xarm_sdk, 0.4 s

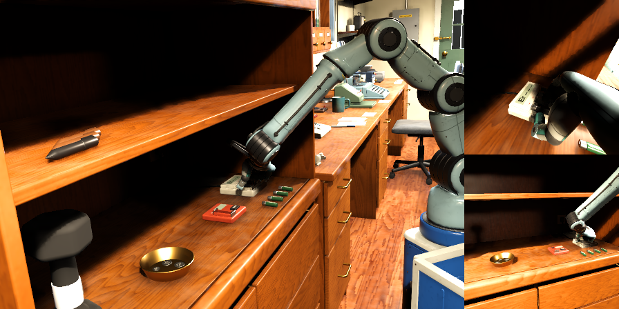R 585 563 39, 44 27 -85, 71 -68 15, 15, tips 20 32 128, 20 79 130, 7 52 88, -12 48 79, -25 46 71. Camera -732 1041 498, 92 -31 -25, -33 -94 -6
arm.set_servo_cartesian([585.1, 562.8, 38.6, 169.8, -29.8, 51.3])
arm.set_gripper_position(114)
arm.move_thumb(20.3, 32.2, 127.9)
arm.move_index(20.4, 79.2, 129.8)
arm.move_middle(7.3, 51.6, 87.9)
arm.move_ring(-11.7, 48.0, 78.6)
arm.move_little(-25.4, 46.4, 70.9)

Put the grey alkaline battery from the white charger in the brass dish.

arm.set_servo_cartesian([592.6, 569.2, 21.8, 168.6, -29.5, 50.4])
arm.move_thumb(20.1, 32.2, 127.6)
arm.move_index(20.4, 80.1, 129.3)
arm.move_middle(7.2, 51.7, 88.1)
arm.move_ring(-11.8, 48.1, 78.6)
arm.move_little(-25.9, 46.4, 70.9)
